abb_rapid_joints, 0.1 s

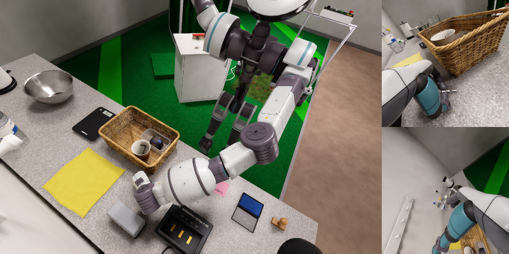R joints 48 129 21 141 -83 88 0, 367 -363 707, 95 4 -30, -8 -92 -38, 119, tips 21 -14 152, 30 130 154, 6 130 155. L joints 97 4 -122 49 -28 61 103, 731 -126 -2, -20 5 -98, 21 98 1, 0, tips 24 -42 132, 28 -68 135, 9 -54 85. Torso joints 549. Camera 959 160 916, -57 -27 -78, -54 84 10
T_ROB_R: MoveAbsJ [48.2,128.8,21.3,140.8,-83.0,88.5,0.1], vmax, fine, tool0;
T_ROB_R: g_MoveTo 119.0;
T_ROB_R: Set_thumb [21.3,-13.6,151.9];
T_ROB_R: Set_index [29.9,129.6,153.6];
T_ROB_R: Set_middle [5.7,130.2,154.5];
T_ROB_L: MoveAbsJ [97.2,3.9,-121.6,48.8,-27.7,60.9,102.5], vmax, fine, tool0;
T_ROB_L: g_MoveTo 0.0;
T_ROB_L: Set_thumb [24.5,-42.0,132.4];
T_ROB_L: Set_index [27.5,-67.8,134.7];
T_ROB_L: Set_middle [8.5,-53.7,84.8];
Set_torso [548.8];

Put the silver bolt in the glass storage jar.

T_ROB_R: Set_thumb [21.2,-13.5,151.9];
T_ROB_L: g_MoveTo 0.6;
T_ROB_L: Set_thumb [25.1,-44.3,131.7];
T_ROB_L: Set_index [28.2,-65.2,133.3];
T_ROB_L: Set_middle [8.5,-53.7,82.1];
